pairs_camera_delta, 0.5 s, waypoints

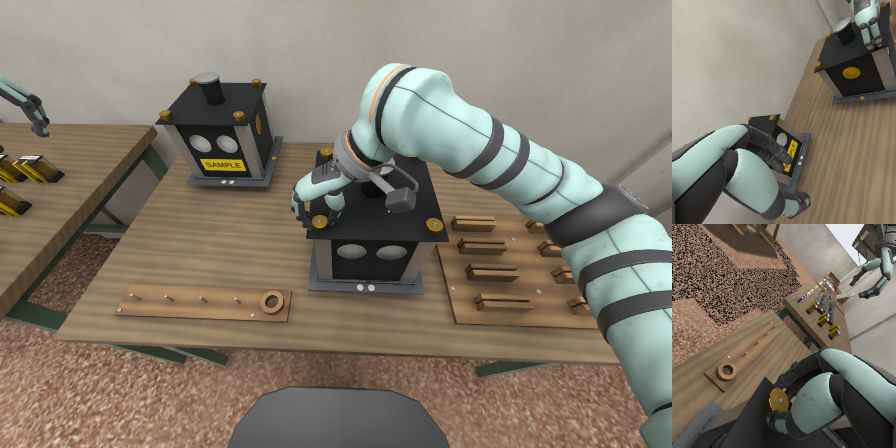R -26 -3 383, 1 60 80, -100 -4 4, 15, tips 9 24 104, 19 52 106, 3 52 105. L -409 -112 307, 0 60 80, -60 64 -48, 34, tips 13 -16 104, 18 -63 105, 3 -63 105. Base. Head 2 42. Camera 1299, 0 -60 -80

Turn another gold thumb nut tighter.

R: position x=+1 y=-1 z=+1 rotation rx=+0.1 ry=+21.7 rz=+29.0 grip=-14 thumb thumb_x=+9 thumb_y=+20 thumb_z=-6 index index_x=-2 index_y=-14 index_z=-5 middle middle_x=+1 middle_y=-8 middle_z=-3 | L: position x=-1 y=+0 z=+1 grip=-1 thumb thumb_x=+1 thumb_y=+0 thumb_z=+0 index index_x=+0 index_y=+0 index_z=+0 middle middle_x=-1 middle_y=+0 middle_z=-1 | base forward=+0 left=+0 turn_left=+0.0 | head pan=+0.1 tilt=+0.0
